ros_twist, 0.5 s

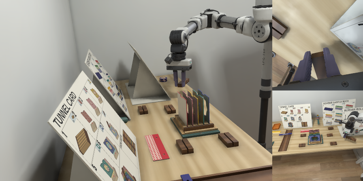R 628 -100 877, 0 1 -100, 76 -65 0, 24. Base. Camera 1051 1068 1235, -17 -94 -29, -98 20 -9

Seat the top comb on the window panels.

twist: {linear: {x: 0.081, y: 0.203, z: 0.098}, angular: {x: -0.01, y: 0.00, z: -0.65}}
gripper: {position: 0.000}
cmd_vel: {linear: {x: 0.000, y: 0.000}, angular: {z: 0.000}}
